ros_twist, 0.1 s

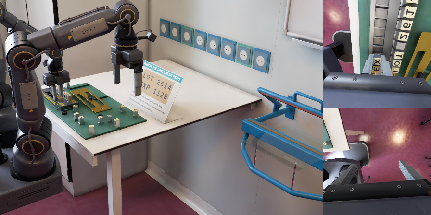R 294 -421 338, 0 0 -100, 0 -100 0, 110. L 346 264 49, 0 0 -100, 100 0 0, 17. Base. Camera -364 -1476 818, 55 73 -41, 80 -60 1

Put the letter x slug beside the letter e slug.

right_twist: {linear: {x: 0.000, y: 0.000, z: 0.000}, angular: {x: 0.00, y: 0.00, z: 0.00}}
right_gripper: {position: 0.110}
left_twist: {linear: {x: 0.000, y: 0.000, z: 0.000}, angular: {x: 0.00, y: 0.00, z: 0.00}}
left_gripper: {position: 0.028}
cmd_vel: {linear: {x: 0.000, y: 0.000}, angular: {z: 0.00}}
